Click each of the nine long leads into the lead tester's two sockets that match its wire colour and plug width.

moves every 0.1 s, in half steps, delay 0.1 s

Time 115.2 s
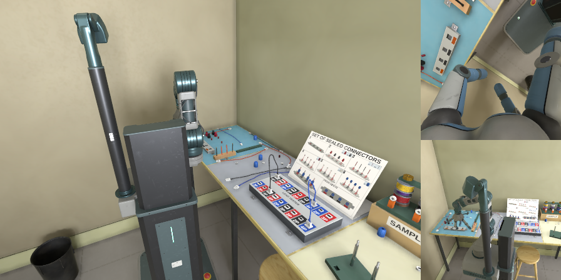C524 R446630587496599513404500472028t500476657i624500638m500524657r376500639e466542512

B557501525
B552501522
B546501520
B538501518
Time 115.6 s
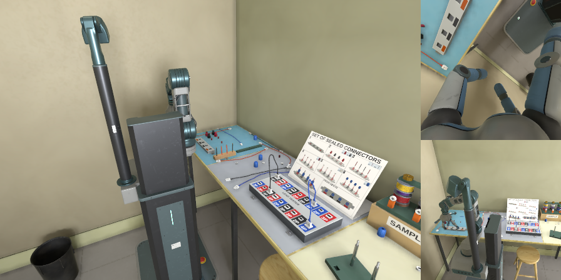C524 R431630610495599513406500465028t500476657i624500638m500524657r376500639e456542537

R501500498502500501500 B530501513
B522500509
B514500505
hold
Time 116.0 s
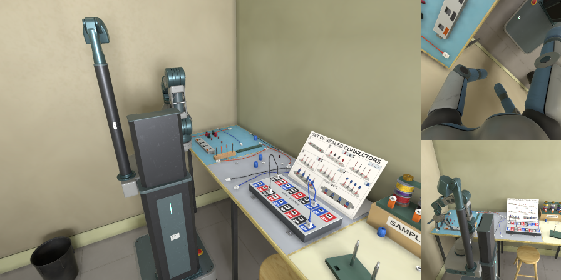C524 R424630620495599513407500462028t500476657i624500638m500524657r376500639e451542547

hold
hold
hold
R500500500
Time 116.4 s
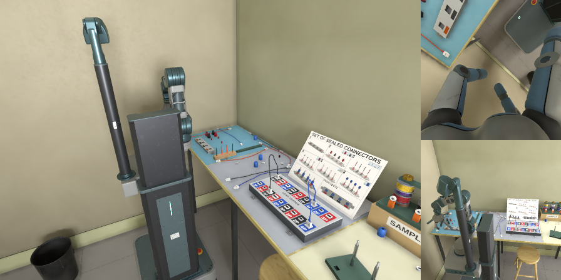C524 R424630619494599513407500462028t500476657i624500638m500524657r376500639e451542547

hold
hold
hold
R506510513500510500500
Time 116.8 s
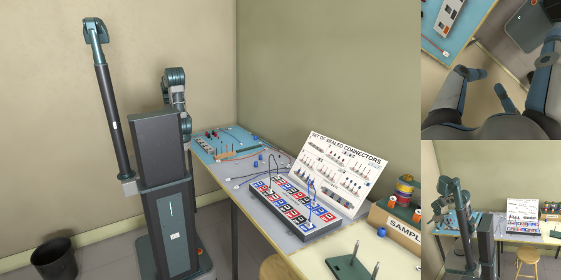C524 R424630619494599513408500462028t500476657i624500638m500524657r376500639e451542547

R511520528498522499500
R516532547496534499500
R523540562496546499500
R532552579496558499500
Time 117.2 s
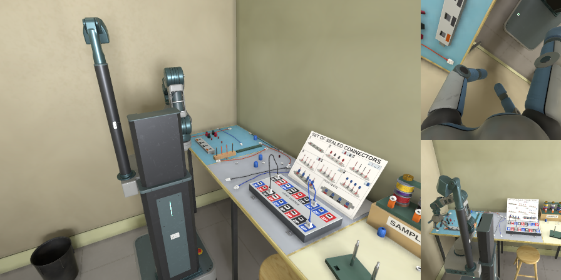C524 R427636628498599512401500485028t500476657i624500638m500524657r376500639e448543557

R535560593494568498500
R538568602494576500500
R540570607496578500500
R543572606495580502500
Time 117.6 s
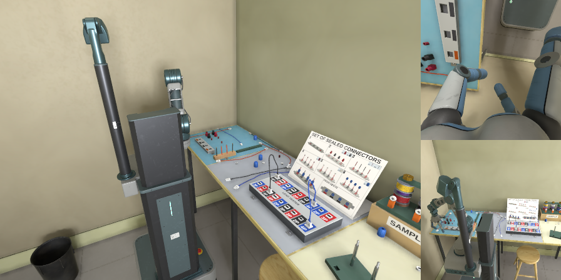C524 R435650649503600506407500537028t500476657i624500638m500524657r376500639e443550583

R544570604495578502500
R540566598497572503500e505568605
R535558588499564502500e507566588
R529548571499554502500e508558569
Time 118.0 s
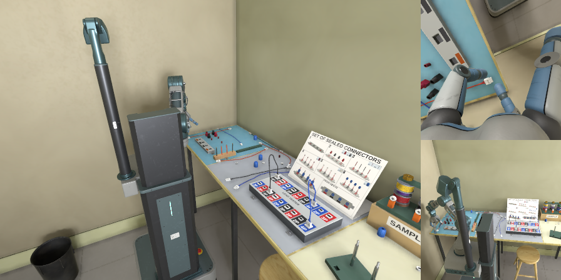C524 R444664669502600500438501579028t500476657i624500638m500524657r376500639e444563606

R524536556499542502500
R515524540501530503500
R510514525502518501500
R504506512502508501500
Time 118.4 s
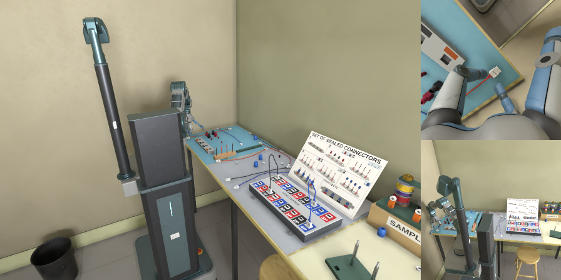C524 R448670678501600499459502591028t500476657i624500638m500524657r376500639e445571615

R501502503
hold
hold
hold
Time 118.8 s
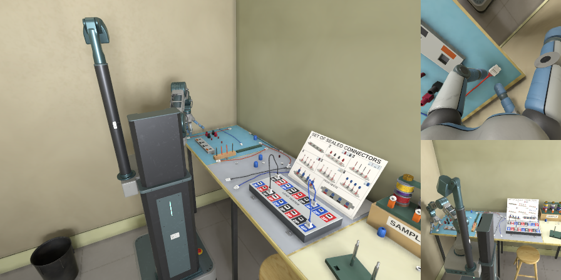C524 R448670678500600499460501591028t500476657i624500638m500524657r376500639e445571615

R500508500
R497518501
R497526501502500501500
R497530501
R498530499
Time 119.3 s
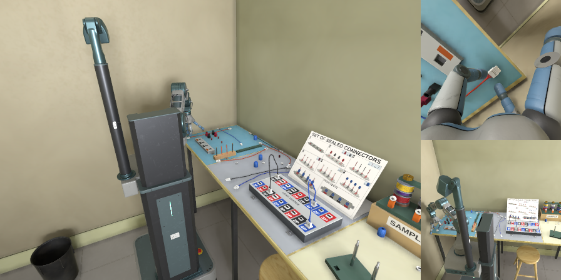C524 R447674678500600500460500591028t500476657i624500638m500524657r376500639e445573616

R498526499
R498518499
R500512500
hold
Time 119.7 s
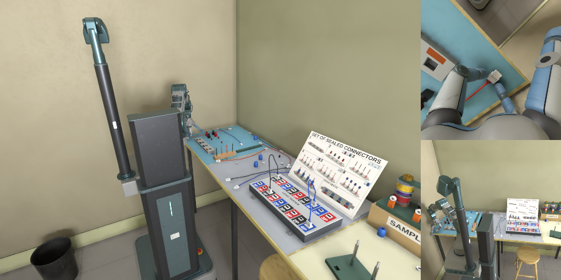C524 R447679678500600500460500591028t500476657i624500638m500524657r376500639e445575618

hold
Rt500505500m500496500
hold
Rt500505500m500496500
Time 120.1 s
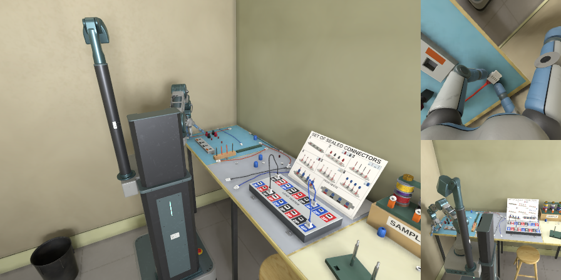C524 R447679678500600500460500592023t500480657i624500638m500521657r376500639e445575618

Rt500505500m500496500
Rt500505500m500496500
Rt500501500m500499500
Rt500503498i498500501m500495497r501500500
Rt500505497i495500505m500490495r504500503
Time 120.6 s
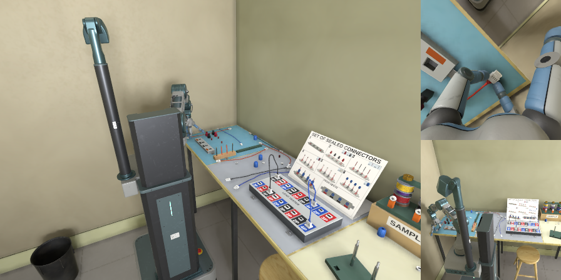C524 R447679678500600500460500592018t500482658i624500638m500519658r376500639e445575618

Rt500507496i493500506m500488494r507500506
Ri493500505r507500505
Rt500507497i493500505r507500505
R500504500500498500500i493500505r507500505
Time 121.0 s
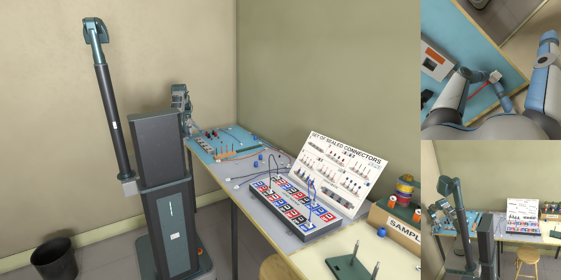C524 R447679678500600500460500592016t500483657i616500644m500518657r383500644e445575618

Ri493500505r507500505
Ri493500505r507500505
R498500499i493500504r507500504
R493494497i493500504r507500504
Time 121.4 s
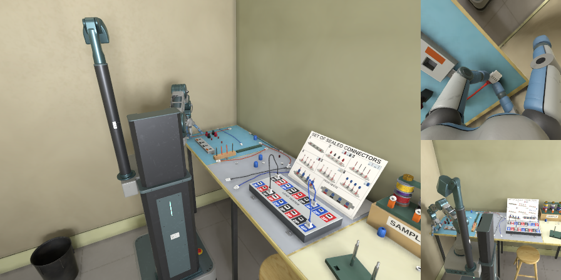C524 R447679678500600500459500591016t500483657i608500650m500518657r391500650e445575618

R480490490501500498500i492500504r508500504
R462490481i492500504
R449496476r505500503
R443498476501500498500
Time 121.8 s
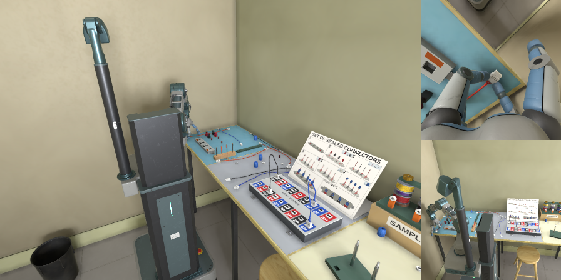C524 R442678676501600500459500591016t500483657i599500655m500518657r399500654e441572615

R449500476r503500502
R461500483
R475504488501500498500
R483508494502500494500
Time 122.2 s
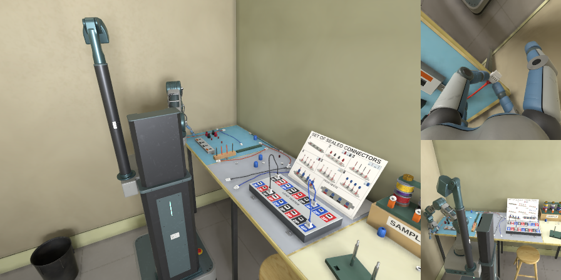C524 R432678672502600501459500591016t500483657i598500656m500518657r402500656e436569614

R487512495503500493500e484506496
R493514497504500489500
R498510499506500489500
R500506500
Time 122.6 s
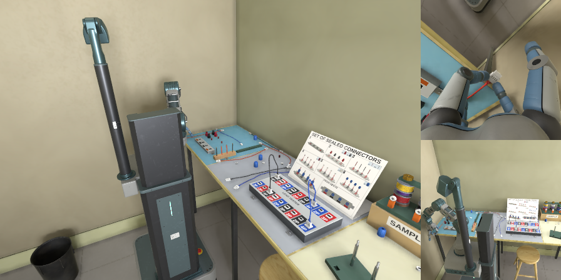C524 R430680671509600504459500591016t500483657i598500656m500518657r403500656e432570613

hold
R503500499
hold
hold
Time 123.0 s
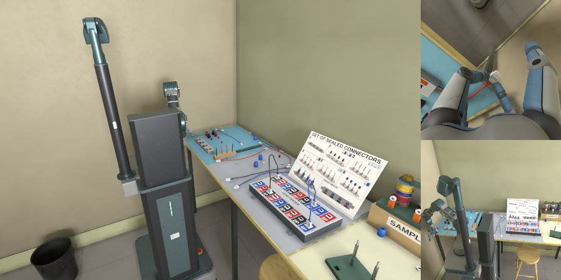C524 R430681671510599505459500591016t500483657i598500656m500518657r403500656e432570613

Rt500505497m500492496
Rt500502499m500497499
Rt500499500m500501500
Rt500497500m500503500
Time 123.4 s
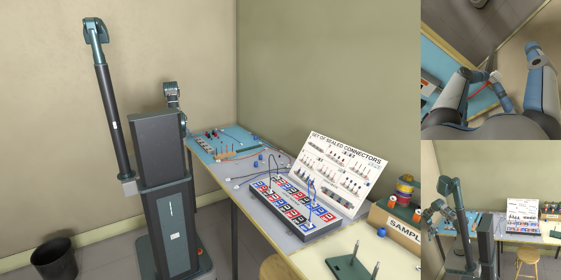C524 R430681671510599505459500591017t500483657i598500656m500519657r403500656e432570613

Rt500496500m500503500
hold
Rt500497500i509500496r491500495
Ri517500490m500501500r485500491
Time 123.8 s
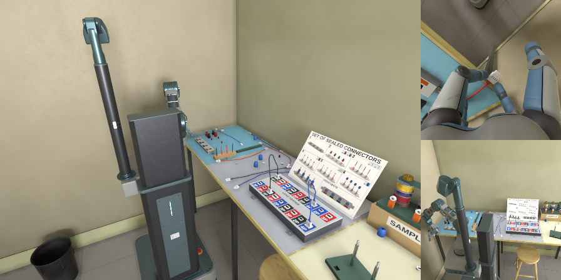C524 R430681671510599505459500591024t500479657i598500656m500522657r403500656e432570613

Ri517500489r482500489
Ri514500490m500501500r486500490
Rt500499501i511500492r489500492
Rr491500493
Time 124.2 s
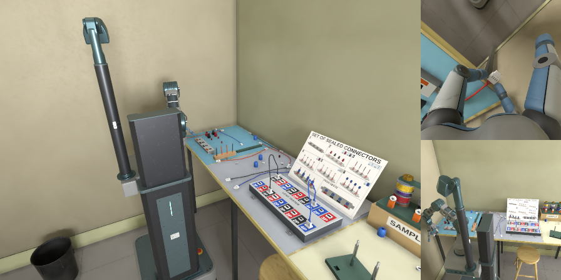C524 R430681671510599505459500591027t500477657i616500644m500523657r384500645e432570613

Ri505500495
Rr496500497
Ri502500498
hold
R500502500497500503500m500501501
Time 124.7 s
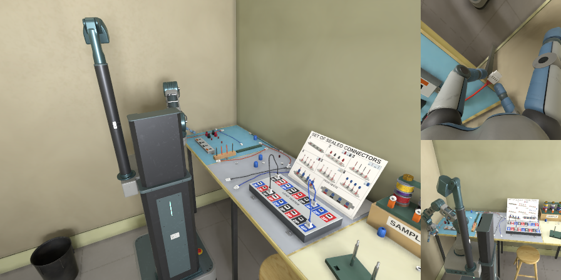C524 R430681671510599505459500591028t500476658i623500639m500523657r376500638e432570613

R499506502494500511500
R501506503494502511500t500506499m500496500
Rt500506500m500494500
R498500499499500502500t500505500
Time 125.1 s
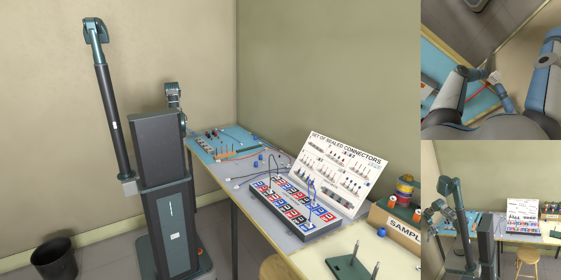C524 R430682671505600501460501592024t500479657i624500638m500522658r376500638e435571615

Rt500505500m500495500
Rt500502499m500497498
Rt500504497i498500501m500492496r502500502
Rt500507496i495500505m500487493r506500505
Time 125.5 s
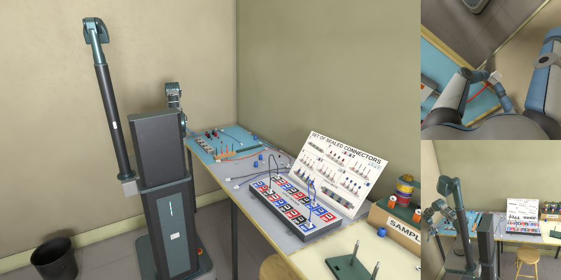C524 R430682671504600501460501592018t500482658i624500638m500519658r376500638e435571615

Ri493500506r507500506
Ri493500505r507500506
Ri493500505r507500505
Ri493500505r507500505
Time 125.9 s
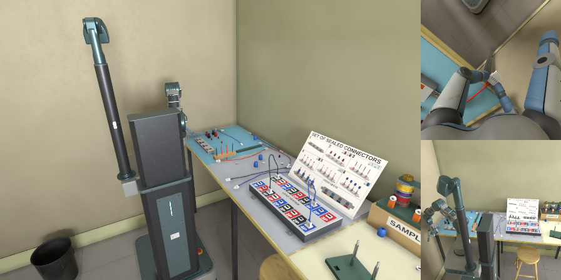C524 R430682671504600501460501592017t500483657i616500645m500518657r383500645e435571615

Ri493500505r507500505
Ri493500505r507500505
R500500500501500498500i493500505m500489495r507500505
R502508501504500491500t500505498i493500504m500491496r505500503
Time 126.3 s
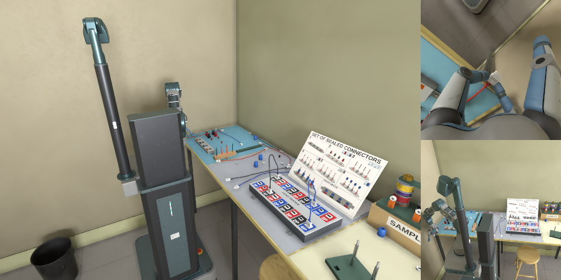C524 R430682671504600501460501592017t500483657i608500650m500518657r391500650e435571614

R500516500508500484500t500504498m500493497r501500500
R498520499510498478500i499500500m500494497r498500498
R500522500511498476500t500503499m500495498r500500499
R500524500508500479500i503500498r502500501
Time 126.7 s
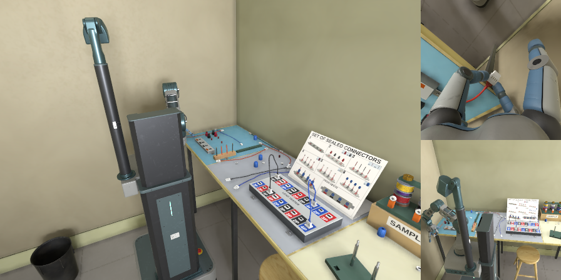C524 R430684671516598507459500591017t500483657i603500653m500519657r392500650e428572615

R501520498506500483500i504500498m500495498r501500500
R501512498t500503499i505500497m500496498r498500499
R500504500503500497500i505500497r497500498
R502502501i504500497r496500498
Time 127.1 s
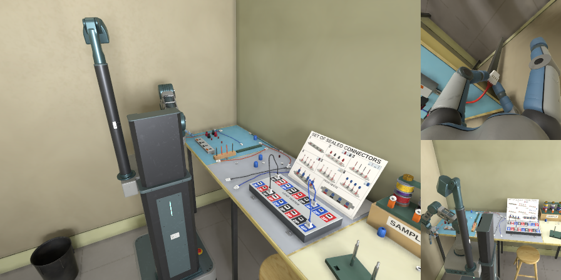C524 R431688671526596511459501591018t500482657i608500650m500519657r392500650e423574615

Ri503500498r497500498
Rt500502499i503500498r497500498
hold
R500500500
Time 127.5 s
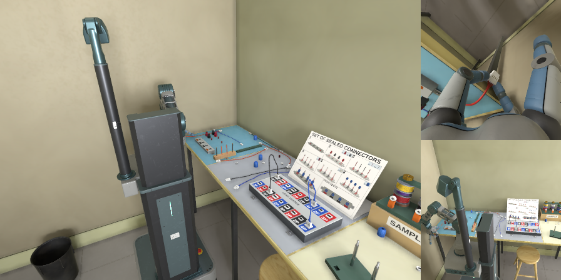C524 R431688671526596512459500591018t500482657i612500648m500519657r388500648e424574615

Ri501500499r499500499
hold
R498498499499500502500t500508496i501500499m500488494r499500499
R496492499497500503500t500515492i499500501m500477487r501500501
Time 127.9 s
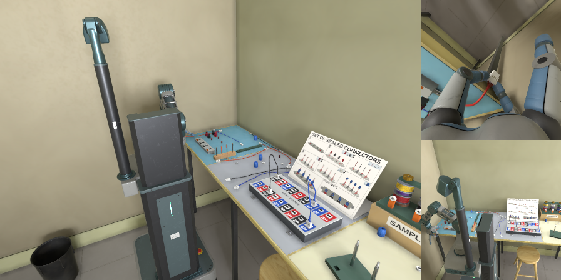C524 R431688671526596512459500591018t500482657i613500647m500519657r387500647e424574615

R494480498495500507500t500522487i496500503m500466478r504500503
R494462498492500514500t500522487i494500504r506500504
R500440500492500521500i493500505r507500505
R507422505490500526500i493500504r507500504
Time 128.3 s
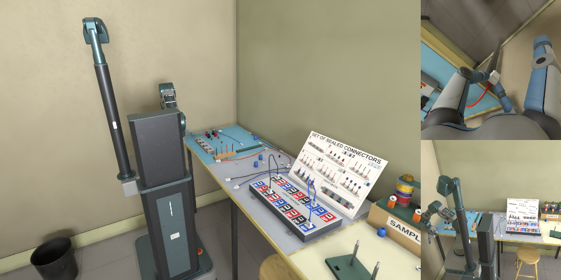C524 R430682671519598508459501591015t500484656i609500650m500517656r391500649e428569613

R518406509488500525500i492500504r507500504
R537394516490500522500e557476479
R551388524492500514500i495500503r506500503e549482482
R564390529495500509500e541488492
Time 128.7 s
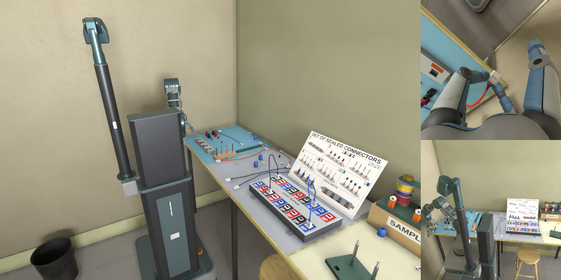C524 R434662673503600501459500591015t500484656i600500654m500517656r398500653e439563608

R573394534
R581402535
R586408537502500501500
R591416541505500498500
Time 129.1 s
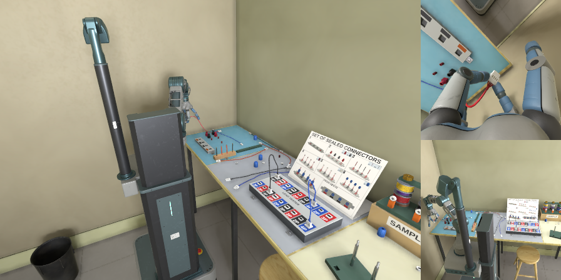C524 R450640680500600500459500591015t500484656i598500656m500517656r401500655e446562609

R597424543510500495500
R601432543518500492500
R600432540526500488500
R595424538531500486500
